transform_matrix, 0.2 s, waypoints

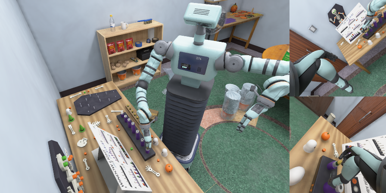R 553 -82 83, 0 0 -100, 82 58 0, 27, tips 13 12 91, 13 67 91, 5 37 62. L 419 350 372, 0 0 -100, -91 42 0, 81, tips 13 10 103, 18 -89 104, 3 -90 105. Base. Camera 1057 179 957, -67 -37 -65, -47 88 -2
right matrix: -0.575 0.818 0.004 0.553 0.818 0.575 -0.005 -0.082 -0.006 0.001 -1.000 0.083; gripper: 0.027; thumb: 0.013 0.012 0.091; index: 0.013 0.067 0.091; middle: 0.005 0.037 0.062
left matrix: -0.421 -0.907 -0.004 0.419 -0.907 0.421 -0.001 0.350 0.002 0.003 -1.000 0.372; gripper: 0.081; thumb: 0.013 0.010 0.103; index: 0.018 -0.089 0.104; middle: 0.003 -0.090 0.105
base: 0.000 0.000 0.000

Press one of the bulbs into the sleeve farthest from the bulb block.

right matrix: -0.576 0.818 -0.003 0.552 0.818 0.576 -0.005 -0.082 -0.002 -0.005 -1.000 0.074; gripper: 0.028
left matrix: -0.421 -0.907 -0.004 0.420 -0.907 0.421 -0.001 0.350 0.003 0.003 -1.000 0.372
